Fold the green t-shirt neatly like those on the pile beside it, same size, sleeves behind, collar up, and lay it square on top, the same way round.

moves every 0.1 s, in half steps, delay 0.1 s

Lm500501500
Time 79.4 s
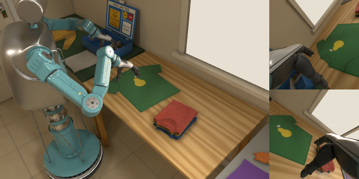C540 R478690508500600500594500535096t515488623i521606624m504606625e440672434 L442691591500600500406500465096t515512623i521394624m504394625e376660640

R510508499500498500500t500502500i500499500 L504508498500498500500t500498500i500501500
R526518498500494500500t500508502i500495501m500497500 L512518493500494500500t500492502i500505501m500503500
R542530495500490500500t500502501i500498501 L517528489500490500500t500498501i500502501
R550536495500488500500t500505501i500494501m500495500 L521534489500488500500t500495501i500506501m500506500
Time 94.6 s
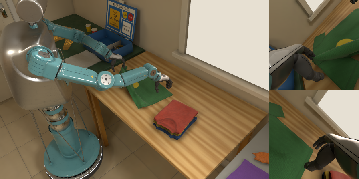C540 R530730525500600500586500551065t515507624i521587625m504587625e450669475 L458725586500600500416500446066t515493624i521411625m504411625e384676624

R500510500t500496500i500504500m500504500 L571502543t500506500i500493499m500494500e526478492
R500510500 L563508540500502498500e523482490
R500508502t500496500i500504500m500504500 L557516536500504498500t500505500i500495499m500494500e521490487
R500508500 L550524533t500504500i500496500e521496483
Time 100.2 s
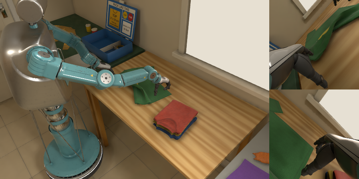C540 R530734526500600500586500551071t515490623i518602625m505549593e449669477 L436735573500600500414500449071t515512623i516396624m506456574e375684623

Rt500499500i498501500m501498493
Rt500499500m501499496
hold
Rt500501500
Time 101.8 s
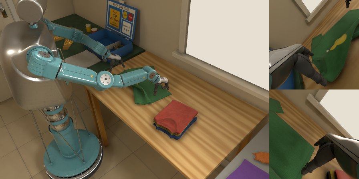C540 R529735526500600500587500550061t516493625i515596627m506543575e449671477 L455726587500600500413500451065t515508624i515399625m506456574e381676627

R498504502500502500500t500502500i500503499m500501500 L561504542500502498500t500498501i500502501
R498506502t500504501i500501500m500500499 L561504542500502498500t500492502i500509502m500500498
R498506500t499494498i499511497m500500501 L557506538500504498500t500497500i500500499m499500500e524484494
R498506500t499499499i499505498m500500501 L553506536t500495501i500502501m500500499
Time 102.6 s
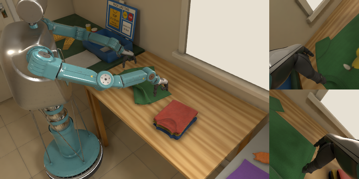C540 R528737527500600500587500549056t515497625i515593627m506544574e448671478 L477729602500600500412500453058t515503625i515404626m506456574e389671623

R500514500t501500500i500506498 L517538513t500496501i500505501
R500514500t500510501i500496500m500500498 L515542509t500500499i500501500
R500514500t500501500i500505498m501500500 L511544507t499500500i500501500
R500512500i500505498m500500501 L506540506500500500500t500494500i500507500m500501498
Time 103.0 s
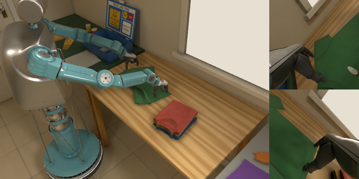C540 R528740526500600500587500549050t515502625i515590628m506544574e448671480 L481737604500600500411500453053t516500625i515408626m506456574e391673619

R500506500m500500501 L502526504t499500500i500499500m500501500
Lt500497500i500502500
R500500500 Lt500503499i500495499m500500501
Ri500504498
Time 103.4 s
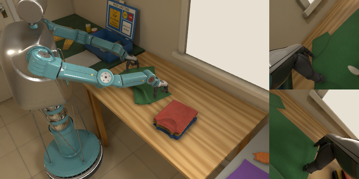C540 R528742526500600500587500549054t515500624i515593627m506544574e448671481 L481742605500600500412500453050t515498625i515409626m506457574e392675617

Rt500508501i500501500m500500499
Rt500500501i500507498m500500499
Rt500499500i500504498m499500500
Ri500504498m500500501
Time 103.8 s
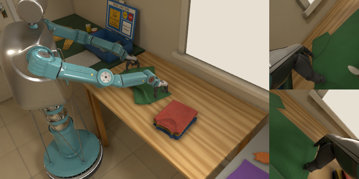C540 R528742527500600500587500549052t515503625i515595627m506544574e448670481 L481742605500600500412500453054t515500624i515406625m506457574e392675617

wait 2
Ri500504498
Rt500504500m500500499
Rt500516500i500492501m500500497
Rt501527499i501480501
Rt500495500i500510498m500500501
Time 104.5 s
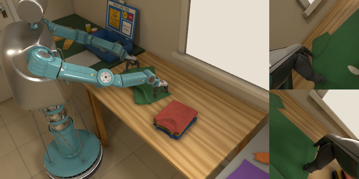C540 R528742527500600500587500549048t515504625i515591628m506544574e448670481 L481742605500600500412500453054t515501624i515406625m506457574e392675617

R500504500500500498500i500515497m500500502 L500504500
R500510500502500496500i499517497 L500510500502500498500
R500512500i500502498 L500512498
R500508500i500500499 L500510498
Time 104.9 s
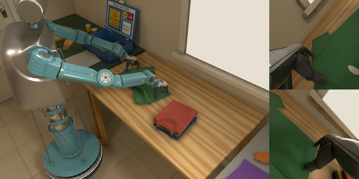C540 R528743527502600501587498549054t515501625i515596626m506544574e447671482 L481743605501600501412501453054t515501624i515406625m506457574e392675616

R498506500t500507500i500496501m500500499
Rt501517500i500488501m500500497
Rt501518500i500486501
Rt501513500i500490500m500500497
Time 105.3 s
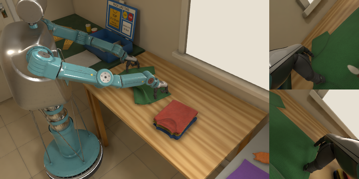C540 R528743527501600501587498549049t515504625i515591627m506544573e447671482 L481743605501600501412501453054t515501624i515406625m506457574e392675616

Ri500497499m500500497
Rm500500497
Rm500500497 Lt501498500i500502500
Rt500499500i500502500m500500499 Lt501497500
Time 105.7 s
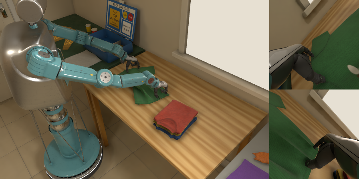C540 R528743527501600501587499549034t515514625i515582626m506544569e447671482 L481743605501600501412501453054t515501624i515406625m506457574e392675616

Rt500493500i500506500m500500503
Rt500489500i500509500m500500506 Lt501496501
R500508498t500488500
Rt500489499 Lt501496501i500501500
Rt500491499 Lt501496501
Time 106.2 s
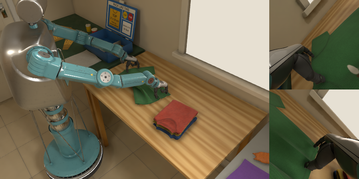C540 R528743527502600501587498549045t515507625i515590626m506544573e448671482 L481743605501600501412501453053t515500624i515408625m506457574e392675616

Rt500493499m500500501 Lt501496501
Rt500500501i500501499 Lt501498500i500502500
Rt500507501i500498500m500500499 Lt501495501i500507501m500500499
Rt500512501i500494501m500500497 Lt500491501i500510501m500500497
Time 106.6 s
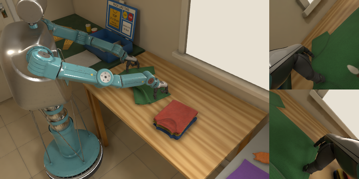C540 R528743527501600501587498549053t515499624i515591626m506544574e447671482 L481743605500600500411501453052t515499625i515408625m506457574e392675616

R500506500t501513500i500492501 Lt500489501i500510501
Rm500500497 Lm500500497
Rt500509500i500496500m500500497 Lt501491500i501506500m500500497
Rt500508500i500496500m500500497 Lt501492499i500505499m500500497
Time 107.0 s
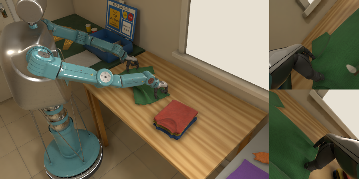C540 R528743526501600501587499549040t515509624i515584626m506544571e448671482 L481743605501600500411501453040t514493625i515419626m506457571e392675616

Rt500509499i500495499m500500497 Lt501491499i500506499m500500497
Ri500495499m500500497 Lt501491499i500506499m500500497
Rt501510499i500493499m500500497 Lm500500497
Rt500508499i500494499 Li500503500
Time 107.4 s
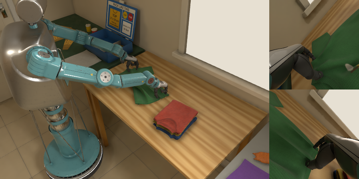C540 R528743527501600501587499549032t515515624i516579626m506544568e448671482 L481743605501600501411501453031t515487624i515424625m506457567e392675616

Rt500505500i500497499m500500501 Lt500498500i500501500m500500501
Rt500498501i500502500m500500505 Lt500501500i500496500m500500505
Rt500493501i499506500m500500506 Lt500503500i500493500m500500506
Rt500492501m500500506 Lt500503500m500500506
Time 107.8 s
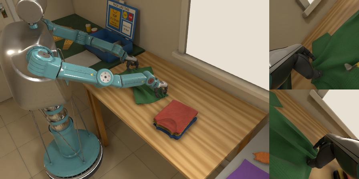C540 R528743527501600501587498549025t515520624i516575625m506544567e447671482 L481743605501600501411501453028t515484624i516426625m506457567e392675616

Rt501492500m500500504 Lt500503500i499494500m500500505
Rt500492500 Lt500503500
Lt500504500
Rt500499501i500498501 Lt500501501i500501501
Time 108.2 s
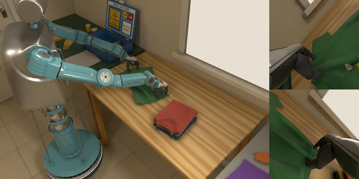C540 R529743527502600501587498549033t515514624i515580625m506544574e448671482 L481743605501600501412501453033t515485624i515419625m506457574e392675616

Rt501505500i501496500 Lt500496500i500503500m500500499
Rt501510500i501492500m500500497 Lt500492500i501508500m500500497
Rt501511499i501492499 Lt500490499i501510499
Rt501511499i501493499m500500497 Lt501490499i501509499m500500497
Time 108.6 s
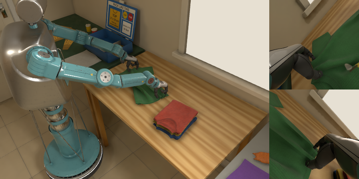C540 R528743527501600501587498549030t515515624i515576625m506544573e448671482 L481743605501600501412501453030t515484624i515421625m506457574e392675616

Rt500508499m500500497 Lt501491499i501507499m500500497
Ri500497500m500500497 Lt500493499i500505499m500500497
Rt500503500m500500497 Li500503500m500500497
Rt500503500m500500497 Lt500496500i500502500m500500497
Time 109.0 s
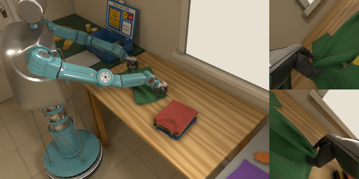C540 R528743527501600501587498549017t516524623i516570624m506544569e447671482 L481743605501600501412501453016t516475623i516430624m506457570e392675616

Rt500505500i500496500m500500497 Lt500496500i500503500m500500497
Rt500506499i500496499m500500497 Lt500496500i500504500m500500497
Rt500507499i500494499 Lt500495499i500505499m500500497
Rt500506499m500501498 Lt500495499i500505499m500499498
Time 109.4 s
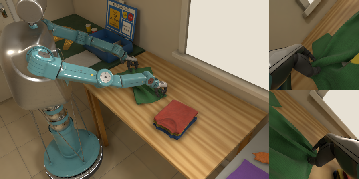C540 R528743527502600501587498549012t515528623i516566624m506544566e447671482 L481743605501600501412501453011t515471623i516433624m506457566e392675616

Ri500496500m500501498 Lt500495499m500499498
Rt500504500i500497500
Ri500497500 Lt500497500i500502500m500499499
Rt500504500i500496499 Lt500497500i500503500
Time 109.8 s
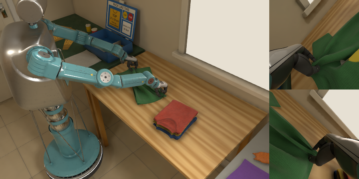C540 R528743527502600501587498549005t515534622i516562624m506545563e447671482 L481743605501600501412501453004t516466622i516438623m506456563e392675616

Rt500504499
Ri500496499 Lt500497500i500503500
Lt500497500i500503500
Rt500502500 Lt500496499i500504499
Rt500502500 Li501504499
L500504502500500500500t501496499i501504499
Rt500503500i500497500 Lt500496499
hold
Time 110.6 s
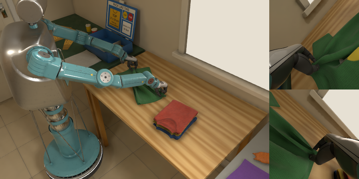C540 R528743527502600501587498549000t515537622i516559624m506545563e447671482 L481743605501600501411501453000t516463622i516441624m506455563e392675616

Ri501496499 L500504500
Rt501504499i501495499
hold
hold
Rt500505499
hold
Ri500495499
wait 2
Rt501506498i501494498
hold
R498498498 L498496500
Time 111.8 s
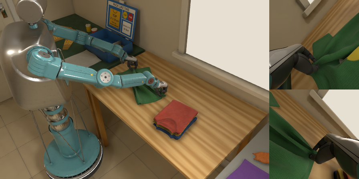C540 R528743527502600501587498549000t515538623i516557624m506545563e447671482 L481743605501600501412501453000t516462622i516441624m506455563e392675616

R496488498 L496488498
R496478496 L496478498
R494470496 L496470498e497484516
R494466496 L494466496i500504499
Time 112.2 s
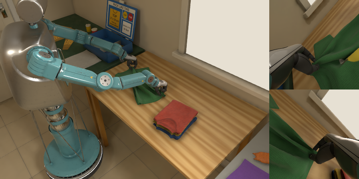C540 R528740526502600501587498549000t516538623i516557624m506545563e447673478 L481740605501600501412501453000t516462622i516441624m506455563e391675617

R494466496e504502464 L494464494
R494464496e506498466 L494464496
R494464496 L496464496
R494464496 L494466496
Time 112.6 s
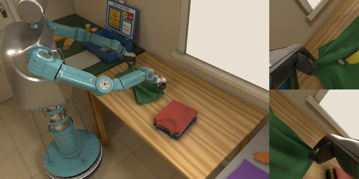C540 R526731525502600501587498549000t516538623i516557624m506545563e448674469 L479731604501600501412502453000t516462622i516441624m506455563e390671622

R496468496 L494468496
R496474496 L496472496
R496478496 L498478498
R498488498 L498488500
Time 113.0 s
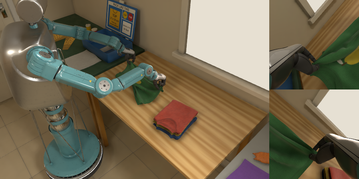C540 R525726525502600501587498549000t516538623i516557624m506545563e448673466 L478726603501600501411501453000t516462622i516441624m506455563e390670623

R500496500
hold
hold
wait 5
R498488498500498500500 L496488496
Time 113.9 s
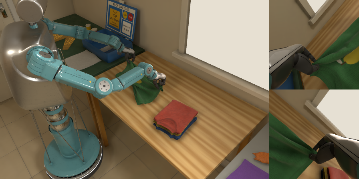C540 R525725525502600501587498549000t516538623i516557624m506545563e448673465 L478725603501600501412501453000t516462622i516441624m506455563e390670624

R496476496 L494476494500498500500
R496468494502498498500 L492468495500496498500
R495466492 L489466493500496498500
R495462492500496500500 L487460491502496500500e501484512
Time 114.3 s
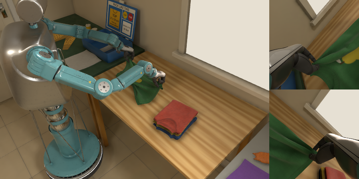C540 R524720524503600502586497550000t516538623i516557624m506545563e448673463 L477720602502600501412502452000t516462622i516441624m506455563e389669625

R493458492500496500500 L487456491502496500500e503480510
R494454494500496500500 L487454491500496500500
R495450492500496500500 L487452489500496500500
R495448492502496500500 L487450489500496498500
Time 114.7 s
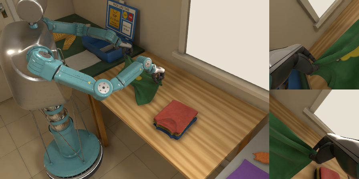C540 R523711522503600501585497553000t516538623i516557624m506545563e449671459 L474711600503600501414503449000t516462622i516441624m506455563e389665627

R495446492502496500500 L489446487502496498500
R495444492500496498500 L487444487502494500500
R497442492500496498500 L487442487502494500500
R499442492500496500500 L487442487500496500500
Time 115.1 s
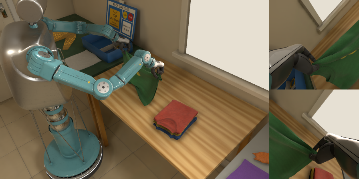C540 R522699521504600502583495555000t516538623i516557624m506545563e450667456 L471699597504600503416505446000t515462622i516442624m506455563e391662628

R501440492502496500500 L489440487500496500500e514472503
R502438494502496498500 L489440487502496498500
R502440494500496498500 L489440485502496498500
R502440494500496500500t500505499 L491440487500494500500
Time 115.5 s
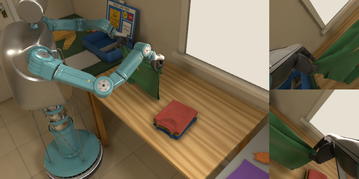C540 R522685519505600503581494558000t516538623i516557624m506545563e453662454 L469685594505600504418507444000t515462622i516442624m506455563e394656628

R502442494502496500500 L491442487500494500500
R504444494502496500500 L491442487
R504444494500496498500t500506498 L491444487502498500500e516468493
R502446496500496498500 L493448488502496500500e516458497
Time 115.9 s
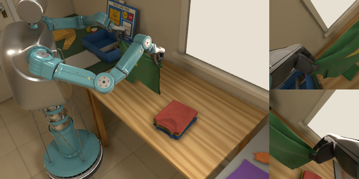C540 R523674518505600504580493560000t516538623i516557624m506545563e455658454 L467674592506600504419507441000t515462622i516442624m506455563e397652627

R502450496 L495450488e514450499
R502456494500496500500 L495454488500496500500e512450499
R502456496 L495456490e508448499
R502460496502498500500 L495460490500498500500e506450500
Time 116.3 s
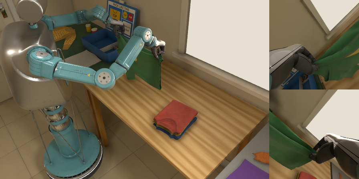C540 R523664517506600504578492562000t516539623i516557624m506545563e456652455 L466664589506600505421508439000t515462622i516442624m506455563e400643626

R502462498502498500500 L495462492500498498500e504452500
R502468496500498500500 L497468492502498500500e504460498
R500472496500498498500 L497472492502498500500e504468496
R500482498 L498484494e502482498
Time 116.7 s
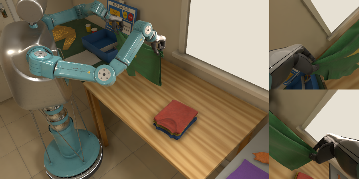C540 R524656516506600505577492563000t516539623i516557624m506545563e458648456 L465656588506600506422509438000t515462622i516442624m506455563e401633626

hold
L500500502
hold
hold
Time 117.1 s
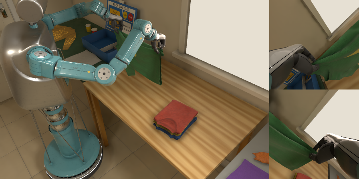C540 R524655516507600505577491563000t516539623i516557624m506545563e458647456 L465655587506600506422509438000t515462622i516442624m506455563e401631626

hold
hold
hold
hold
hold
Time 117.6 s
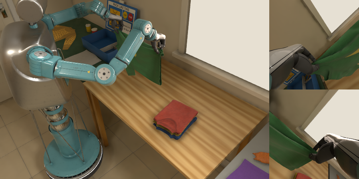C540 R524655516507600505577491563000t516539623i516557624m506545563e458647456 L465655587506600506422509438000t515462622i516442624m506455563e401631626

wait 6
R507504510500496500500 L500506502498496500500
R511510517500494500500 L498512506498494500500e496496504
R514512523500494500500 L497516508500492500500e494492506
R514512523500494500500 L495518508500492500500e496492504
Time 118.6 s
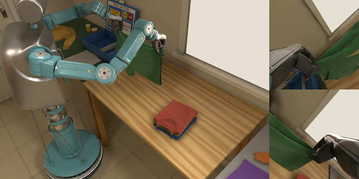C540 R525657518507600506575491565000t516539623i516557624m506545563e458646459 L465657588506600505424508436000t515462622i516442624m506455563e400630626

R513512521500494500500 L494520506500492502500e496496504
R511516519500492500500 L494520504498492502500e498496502
R509518515498492500500 L494522502498492500500e496496504
R507520514498494500500 L494524500e496498504
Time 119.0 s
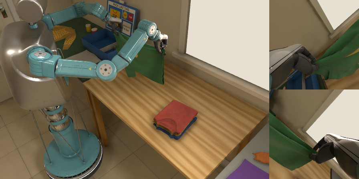C540 R528660523506600506572492569000t516539623i516557624m506545563e459645463 L463661589505600505428507431000t515462622i516442624m506455563e400629627

R505520510 L494524498500498500500e496492504
R502524506500498502500 L490526495e496490504
R498526500 L487528487498500502500e500486498
R491526493 L483528481e500484498
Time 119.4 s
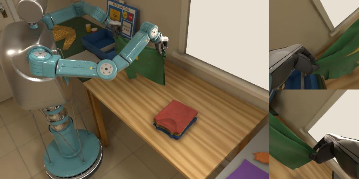C540 R529664524505600505570493571000t516539623i516557624m506545563e459646464 L462666589505600505429507430000t515462622i516442624m506455563e399628628

R483530483498500500500 L480528477e502482496
R478534475 L476530476498500502500e504486494
R476534476 L478530477e505494492
R476534474498500502500 L479530479498500502500e507510491
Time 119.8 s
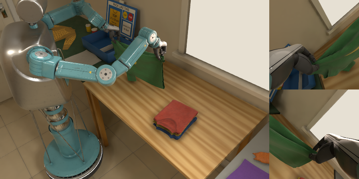C540 R525670522505600504570494571000t516539623i516557624m506545563e457652459 L458672584504600504429506430000t515462622i516442624m506455563e399625627

R476532476 L478530477498500502500e508516493
R476532476 L478530477498500502500e507504491
R476530476498500504500 L478528477498500502500e507492489
R476532476 L476528476498500502500e509498487
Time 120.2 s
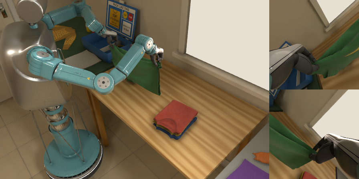C540 R520677516504600503570495571000t516539623i516557624m506545563e454658452 L453679580503600503429504430000t515462622i516442624m506455563e401626626

R476532476498500502500 L474530476498500504500e509510489
R476532474496500502500 L476530476496500504500
R474530474496500504500 L476528476
R474530476 L476530476498500502500e509504489
